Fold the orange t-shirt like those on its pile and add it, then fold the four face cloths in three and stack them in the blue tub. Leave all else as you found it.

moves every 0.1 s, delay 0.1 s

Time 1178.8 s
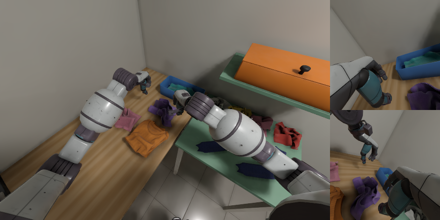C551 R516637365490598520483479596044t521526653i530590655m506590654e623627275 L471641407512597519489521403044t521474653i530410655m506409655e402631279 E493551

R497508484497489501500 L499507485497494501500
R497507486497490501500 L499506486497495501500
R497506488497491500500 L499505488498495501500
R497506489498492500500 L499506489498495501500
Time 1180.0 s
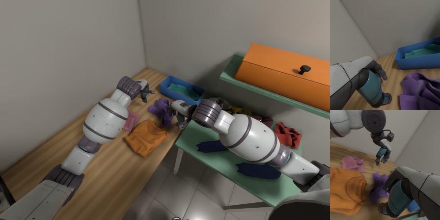C551 R513643353487599511459485590044t521526653i530590655m506590654e631622271 L470645396508599515503515401044t521474653i530410655m506409655e405636273 E493551

L502501499499503501500t500503500i500498500m500498500
L505502498498506502500
L507503496498509502500i500498500m500498500e492493505
L509506495497511502500
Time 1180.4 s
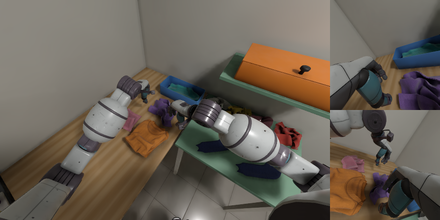C551 R513643353486599511459485590044t521526653i530590655m506590654e631622272 L471646395507599512495513401049t521477653i530408655m506408655e403634274 E493551

L509511495496513503500
L511516495495515503500
L511520494495516503500
L510522494495516503500
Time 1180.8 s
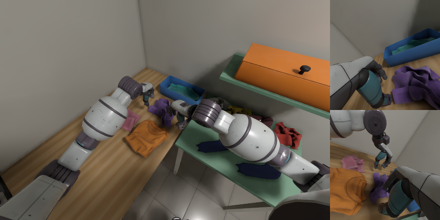C551 R513643353487599511459485590044t521526653i530590655m506590654e631622272 L476653392504600505474506404049t521477653i530407655m506407655e400632277 E493551

L508526495496512503500
L506528496498508502500
L505528497499505501500
L503522498499503501500
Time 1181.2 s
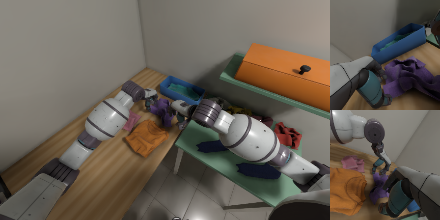C551 R513643353487599511459485590044t521526653i530590655m506590654e631622271 L479664390501600501461501408049t521477653i530407655m506407655e400632277 E493551

L502513498
hold
L500500500
hold
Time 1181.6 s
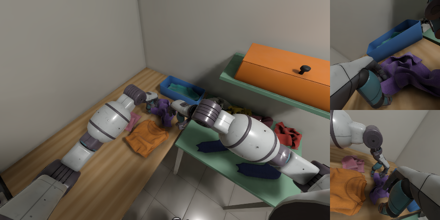C551 R513643353486599511459485590044t521526653i530590655m506590654e631622272 L479667390500600500460500409049t521477653i530407655m506407655e401632276 E493551

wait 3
L500500499t500497500i500503500m500502500
L499500498t500494500i500507500m500506500
L498500497t500491500i500510500m500509500
L498500497t500489500i500506500m500511500
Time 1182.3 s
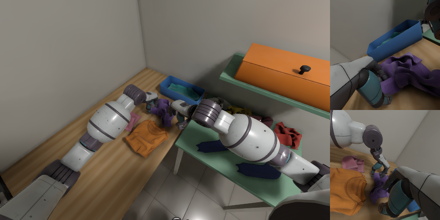C551 R513643353486599511459485590044t521526653i530590655m506590654e631622272 L479667389500600500460500409041t521473653i530412655m506411655e400632276 E493551

L498500496t500496500i500506500m500505500
L498499496t500497500i500505500m500504500
L499498496t501496499i500505499m500502499
L499497496t502483495i500511496m500507497
